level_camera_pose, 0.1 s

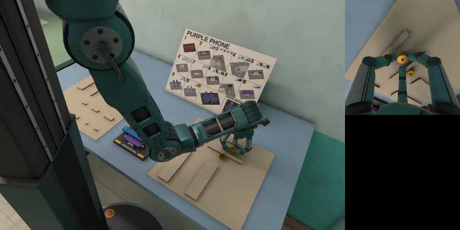R 271 693 581, 0 100 0, -32 0 -95, 30, tips 0 -23 152, 20 12 153, -20 12 153. Base. Camera 719, 4 68 73, 100 -6 0
R568673395500600500468500405030t500500500i500500500m500500500 B500500500

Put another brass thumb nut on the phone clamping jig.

R568675395500600500468500405030
